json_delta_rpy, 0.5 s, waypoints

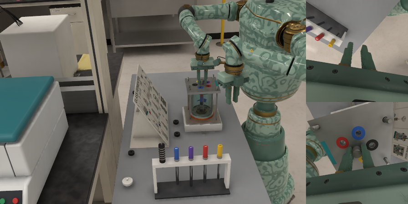R 369 -4 241, 0 0 -100, 97 -23 0, 21. L 388 373 342, -1 1 -100, -99 -17 0, 20. Base. Camera 892 1385 982, -16 -85 -50, -97 22 -6

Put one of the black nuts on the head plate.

{"right": {"position": {"x": 0.3, "y": -0.2, "z": 7.4}, "rotation": {"roll": 0.2, "pitch": -0.3, "yaw": 0.0}, "grip": 0.38}, "left": {"position": {"x": -0.3, "y": -0.2, "z": 0.2}}, "base": {"forward": 0.1, "left": -0.2, "turn_left": 0.0}}
